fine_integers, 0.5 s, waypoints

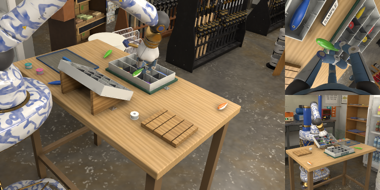R 558 -157 109, 9 37 -92, 98 13 15, 21, tips 0 28 102, 13 6 147, -12 5 146. Base. Camera -213 -868 647, 63 56 -53, 70 -72 6
55785,-15655,10907,-18969,-22255,-5197,2063,0,2778,10188,1315,595,14668,-1162,521,14636,0,0,0

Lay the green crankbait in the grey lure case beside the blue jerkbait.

61025,-12792,10926,-10731,-28198,-7144,569,0,2769,10194,834,498,14494,-641,438,14459,-1,-14,-1
